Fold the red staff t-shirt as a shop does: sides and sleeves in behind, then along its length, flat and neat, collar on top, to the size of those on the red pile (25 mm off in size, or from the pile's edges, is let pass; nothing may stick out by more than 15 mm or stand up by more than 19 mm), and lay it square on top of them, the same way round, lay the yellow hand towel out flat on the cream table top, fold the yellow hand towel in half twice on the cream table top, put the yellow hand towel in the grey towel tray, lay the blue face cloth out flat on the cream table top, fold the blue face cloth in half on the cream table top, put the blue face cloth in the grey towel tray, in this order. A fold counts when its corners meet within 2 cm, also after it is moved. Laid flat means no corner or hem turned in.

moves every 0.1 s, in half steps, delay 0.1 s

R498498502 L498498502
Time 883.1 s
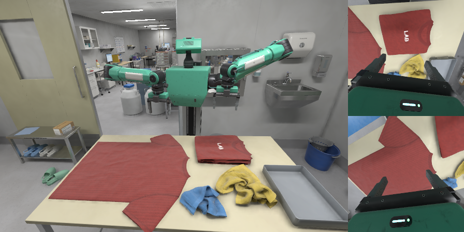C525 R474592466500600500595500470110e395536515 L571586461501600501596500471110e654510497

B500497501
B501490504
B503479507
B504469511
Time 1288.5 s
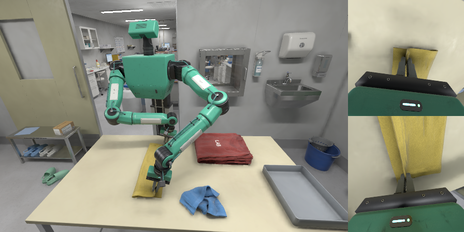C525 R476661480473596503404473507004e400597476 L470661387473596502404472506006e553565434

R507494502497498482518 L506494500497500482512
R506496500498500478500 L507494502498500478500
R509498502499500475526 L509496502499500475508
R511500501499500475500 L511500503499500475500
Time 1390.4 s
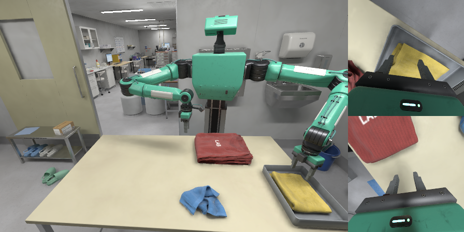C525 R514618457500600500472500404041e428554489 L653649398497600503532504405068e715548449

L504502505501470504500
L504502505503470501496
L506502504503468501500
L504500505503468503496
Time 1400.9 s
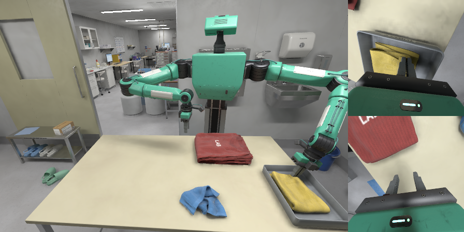C525 R514618457500600500472500404041e428554489 L650659402469595503595531493004e718549454

L503500503500500485508
L505502503498500473500
L504502501496498468503
L504502501496498468509
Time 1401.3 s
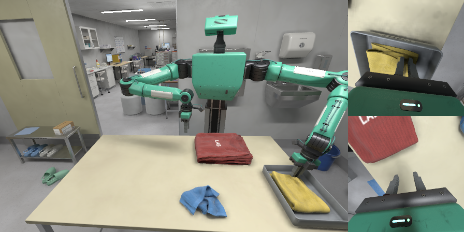C525 R514618457500600500472500404041e428554489 L651660402482598502598518493012e717550452

L504500501498500467500e476506464
L505498503498500467505
L506496500498500469500
L505496503499500471504
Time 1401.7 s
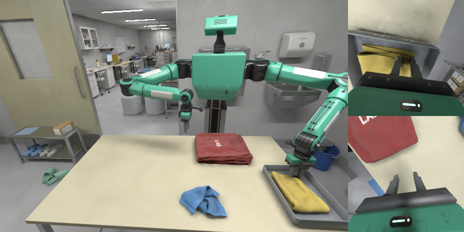C525 R514618457500600500472500404041e428554489 L652660402506600499600494493026e712551446

L505494503498500473500
L503496503497500478500
L503498503500500485500
hold
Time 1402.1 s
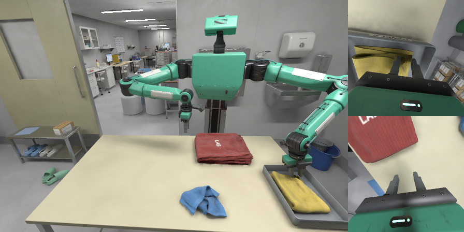C525 R514618457500600500472500404041e428554489 L653659402524597498597476493030e708553440

hold
L503500503
L503498503501500502504
L505492503501502504500
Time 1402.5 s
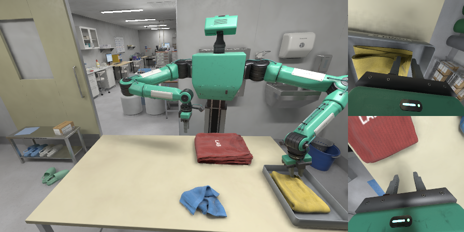C525 R514618457500600500472500404041e428554489 L653658402525597498597475493030e708553440

L505486503502502506512
L503480503501500510500
L503474501501500516515
L502472499502500520500
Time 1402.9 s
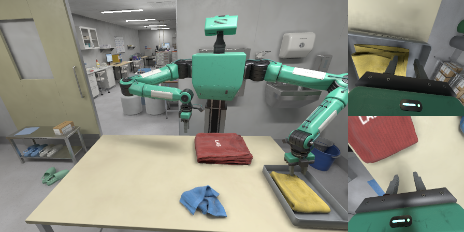C525 R514618457500600500472500404041e428554489 L654654402517599499598483492060e712550445

L499474498503500522510
L497484499502500520500
L498492501501500516500
L498496501499500511500
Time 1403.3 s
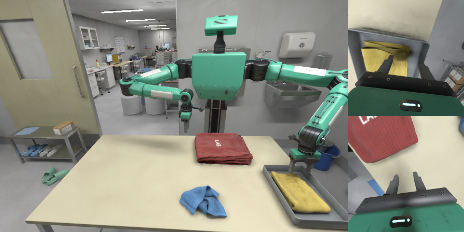C525 R514618457500600500472500404041e428554489 L654651401503600501600497492070e715548449

hold
hold
L491496497
L482498491500500500497
